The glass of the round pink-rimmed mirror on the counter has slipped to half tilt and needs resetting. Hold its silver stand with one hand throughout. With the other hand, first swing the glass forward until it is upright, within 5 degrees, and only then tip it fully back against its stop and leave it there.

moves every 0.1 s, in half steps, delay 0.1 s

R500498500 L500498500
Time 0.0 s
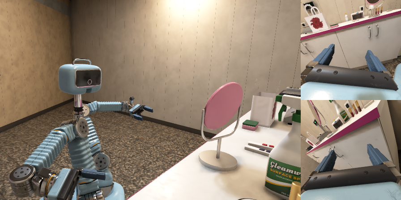C511 R466597385599507492490541409094e418578468 L499589580573507432436540435094e389588576

R500494500 L500492500
R500480500e500482500 L500480500e500482500
R501462498e500464500 L501462498e500464500
R501446498e500450500 L501446498e500450500
R500440500e499450502 L501438498e500450500
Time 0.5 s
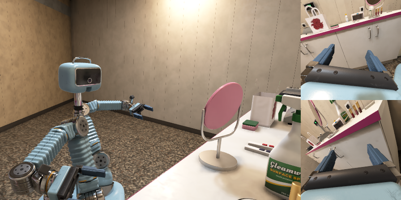C511 R466591385599507492490541409094e418573468 L499583580573507432436540434094e389582576

R500442500e499452502 L498442499e500450500
R500446500e500452500 L498446499e500452500
R501452498e501452498 L500452500e500452500
R501458498e501452498 L501454498e500452500
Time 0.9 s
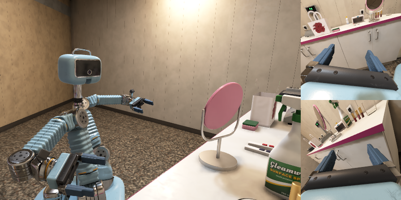C511 R466581385599507492490541409094e418564468 L499574580573507432436540435094e389573576

R498470499e499456497 L501468498e500458500
hold
L500496500
hold
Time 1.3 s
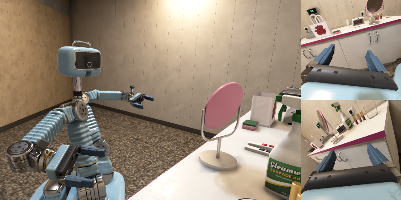C511 R466577385599507492490541409094e418558468 L499570580573507432436540434094e389567576

hold
hold
hold
Re514496498
Re530490493
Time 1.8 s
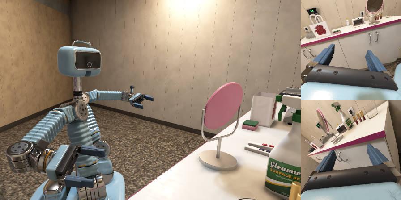C511 R466577385599507492490541409094e418558468 L499569580573507432436540434094e389568576

Re543488490
R512496504499500502500e538490499 L504498488
R530490515497500505500e529500522 L512500468499502502500
R555484530495502511500e524506546 L523500440498504504500
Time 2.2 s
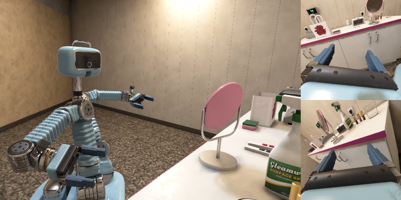C511 R468576386599508492489540409094e425557468 L500570577573507432436540435094e389568576

R577476543492502516500e527514567 L534502414498506508500
R594472554490502520460e534518575 L539502396498506508460
R601470557490502520460e538524575 L542502389496508509460
R601470557490502520460e541524570 L540502388496508507460
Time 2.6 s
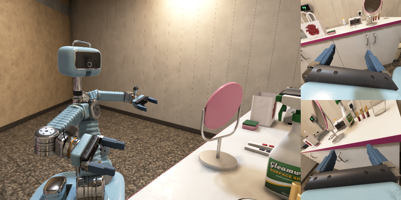C511 R487571397597521489483532407070e431560481 L508570557569509428430534437069e390567576

R599470556490502520460e541524561 L541502386496508507500
R597468556489502521460e543524553 L540502388496506507500
R597468556489502521460e546524547 L540502388496506509500
R599466556489502521466e549524540 L540502388497506510500
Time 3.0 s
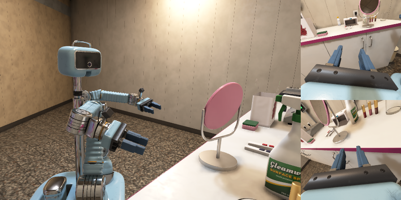C511 R506566408593534486478522405012e440564492 L516572536566512425426529439050e396564577

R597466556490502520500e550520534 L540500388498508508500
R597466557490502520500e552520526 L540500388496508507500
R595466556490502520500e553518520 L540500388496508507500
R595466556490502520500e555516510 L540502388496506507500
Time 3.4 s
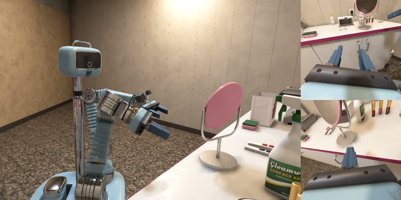C511 R525560419587546482473513404000e450568497 L524572515561514422421524443050e408561578

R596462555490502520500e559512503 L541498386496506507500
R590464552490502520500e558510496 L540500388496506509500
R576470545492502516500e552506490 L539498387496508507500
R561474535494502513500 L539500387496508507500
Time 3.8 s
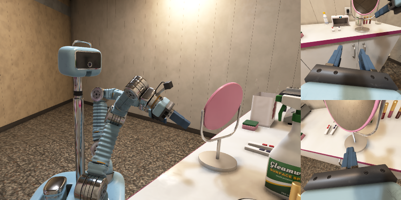C511 R542554428580555477471503404000e461570496 L532573493557515419418519446050e425558577

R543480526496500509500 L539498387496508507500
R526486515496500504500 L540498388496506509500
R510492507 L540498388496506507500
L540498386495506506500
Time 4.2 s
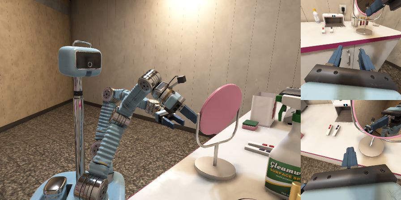C511 R547552431578557475470500405000e466570495 L540574472552517416415513450050e444557572

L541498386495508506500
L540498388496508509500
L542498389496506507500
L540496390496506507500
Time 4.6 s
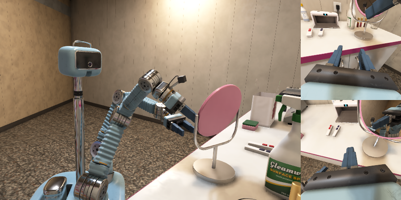C511 R546552431578557476470500404000e465570495 L548574451547517413412507454050e461560560

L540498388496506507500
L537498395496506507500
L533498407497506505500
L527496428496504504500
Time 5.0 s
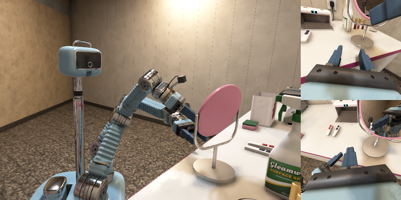C511 R547552431578557476470500404000e465570495 L555574432542518411409502458050e471565542

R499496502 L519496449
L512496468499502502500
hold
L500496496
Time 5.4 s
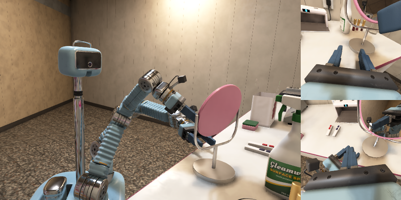C511 R547552431578557476470500404000e465570495 L557574426541518410409500459050e475568534

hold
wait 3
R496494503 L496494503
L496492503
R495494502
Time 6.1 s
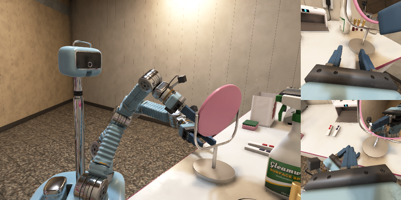C511 R546552431578557476470500404000e465570495 L557574426541518410409500459050e475568534

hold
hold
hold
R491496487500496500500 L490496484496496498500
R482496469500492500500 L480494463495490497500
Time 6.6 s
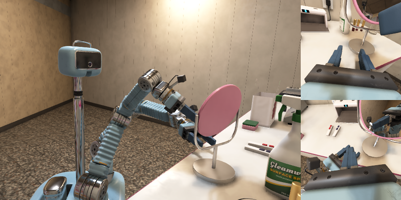C511 R546552431578557476471500404000e465570494 L556574426541517411409500458050e474568533

R471496445502488501500 L472494435493486496500
R467496432500484500500e486468448 L474494418491484496500
R469498424500484500500 L484496407491484496500
R476500423500484500500 L496496406493486496500
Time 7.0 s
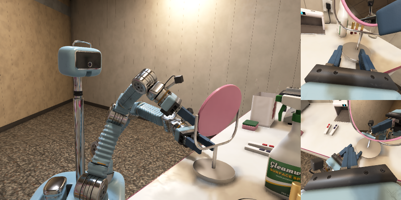C511 R540552417580558485481500402000e462564485 L552574409551511415414500448050e472570523

R486504430500488500500 L506494416495490497500
R496506442500492500500 L516496432495494497500
R503504459500496500500 L519496454496496498500
R507502472 L516496468
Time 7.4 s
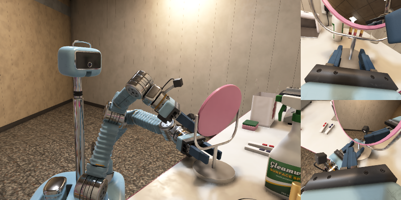C511 R540554406581558490487501401000e461560475 L555574396555509417416500445050e470578505

L504494482
R501498498
hold
R497496501
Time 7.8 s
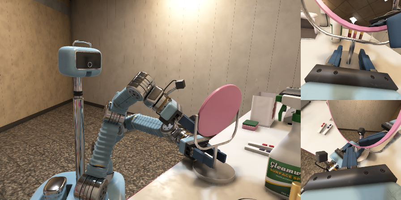C511 R540554405581558489487500401000e461559473 L556573394555509417416500445050e470582501

hold
L499496502500500500460
L498496504500500500460
L496496503500500500460
L498496504500500500473
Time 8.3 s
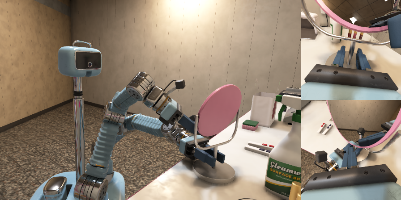C511 R540554405581558489487500401000e461559473 L556574395555509417416500445020e470581502

hold
hold
L497502501
L497512501
L497516501
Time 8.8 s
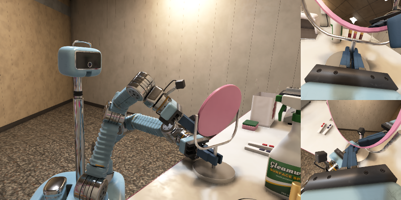C511 R540554405581558489487501401000e461559473 L556573395555508417417500445012e470581502

L497518501500500500500
hold
hold
hold
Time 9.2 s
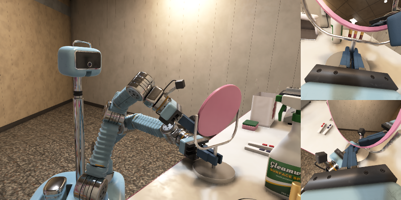C511 R540554405581558489487500401000e461559473 L556573395555507417417500445012e471581502

R504500491
R512504481
R513506478e497494479
R511504483e490492479
R508504484e488492480
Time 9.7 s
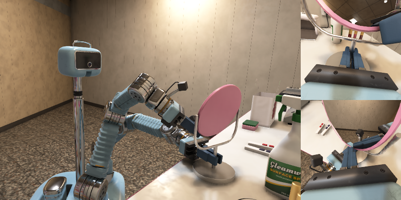C511 R542555402581558490487500401000e460558470 L556573395555507417417500445012e471581502

R512506481e492494480
R512504481
R512504481
R511502483
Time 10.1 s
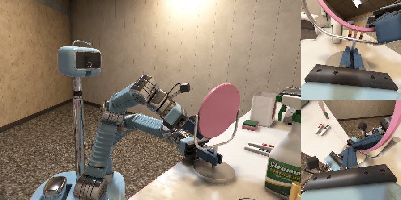C511 R544556399581558490487500401000e460557466 L556573395555507417417500445012e471581502

R509502487
hold
hold
hold
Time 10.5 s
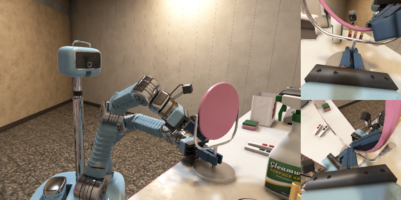C511 R545556398581558490487500401000e460557465 L556573395555507417417500445012e471581502

R495486511499502497500 L497522501
R488468528497504492500 L497526501
R487432545496506482500
R491406549495510475500e486508546
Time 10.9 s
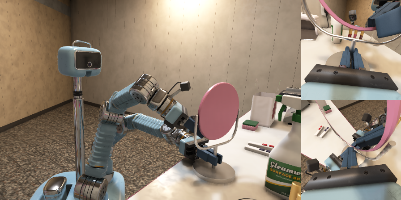C511 R543549403585552487485500401000e458557469 L556574395555506417417500445012e471581503

R499388542492512467500e492510538
R509382531491514464500e499510529 L498526499
R516380517492514462500e505506512
R521382502492514462500e514502498
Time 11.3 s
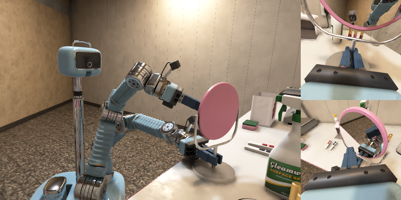C511 R545527408592531476475499403000e458559474 L556574395555506417417500445012e471581503

R527398487492512467500e520498483
R529416474494508472500e522496469
R527444469497504483500
R522466466498502490500
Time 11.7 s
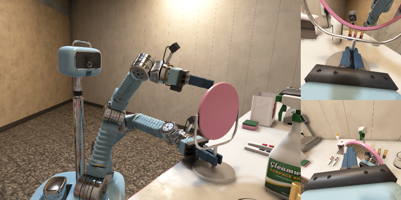C511 R551513403594516471471500404000e462558469 L556574395555506417417500445012e471581503

R520484470
R516492472
R514494476e501496471
R513494475e496494471
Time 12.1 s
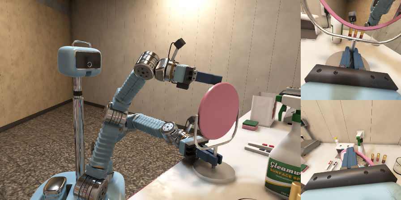C511 R554512399595515471471500404000e464558463 L556574395555506417417500445012e471581503

R513496473e495494470
R513500473e497498474
R513502473e499498475
R513502473e499498475 L497524501
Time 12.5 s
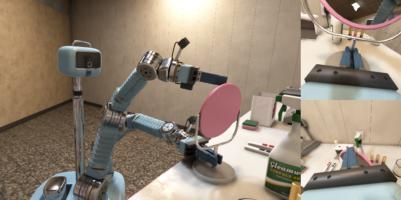C511 R556512395595515471471500404000e463557458 L556574395555506417417500445012e471581503

R514504471e499500475
R513506473e500500478
R513510473e499500479
R513512475e497498483
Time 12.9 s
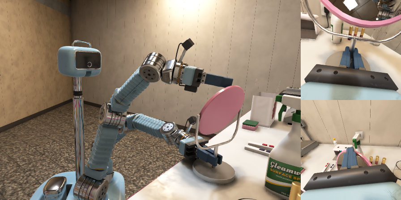C511 R558513392595515471471500404000e463556454 L556574395555506417417500445012e471581503

R512512477e498500486
R509510482e501500489
R504506487
hold
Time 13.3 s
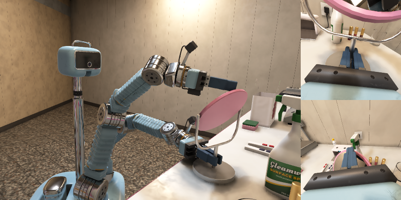C511 R560515389595514471471500404000e462556452 L556574395555506417417500445012e472581503

R502502492
R502502492500502500500
hold
R491500496
R474500503
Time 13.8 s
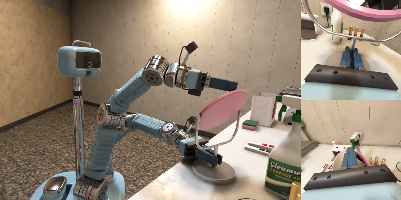C511 R560515389595514471471500404000e462556452 L556574395555506417417500445012e472581503

R450498511 L500516500
R425498516 L500500500
R409496526500502500540 L498490499503500504538
R402496531500502500540
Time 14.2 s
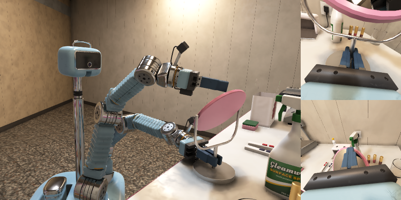C511 R548515392595514471470500405003e453555460 L556574394555508417416500445017e471582502

R409496530500500500540e452502552
R421496528499500502532
R440500521 L494496513
R453500517 L487496527
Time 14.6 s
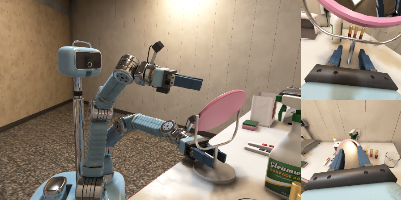C511 R534515396594514470470500405049e445556468 L556574395555508417417499445050e470581502

R470498510 L478494549
R484498505 L468494569
L465494583
L465492588
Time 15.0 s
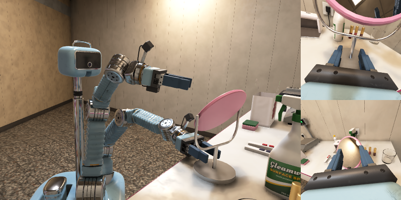C511 R529515398594514470470500405049e443556470 L552573404555508417417499445050e471571520

L469494583
L475494572
L483496556
L488496541
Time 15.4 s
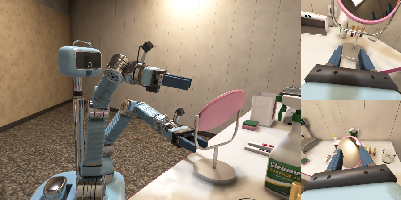C511 R529515398594515470470500405049e443556470 L546572420555508417417499445050e473567538

L492498525
L496498513
hold
hold
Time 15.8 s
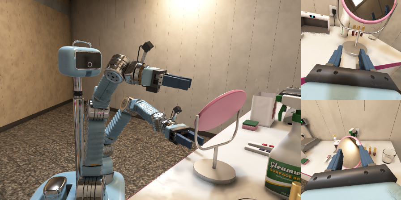C511 R529515398594515470470500405049e443556470 L546572423555508417417499445050e473566542

hold
hold
hold
hold
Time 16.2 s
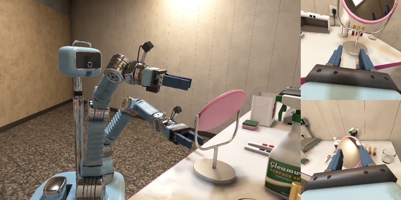C511 R529515398594515470470500405049e443556470 L546572423555508417417499445050e473566542

hold
hold
hold
hold
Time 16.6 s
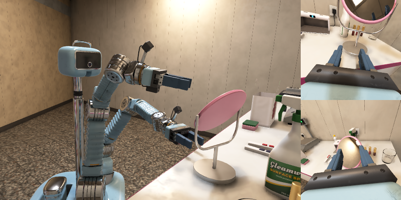C511 R529515398594515470470500405049e443556470 L546572423555508417417499445050e473566542

done
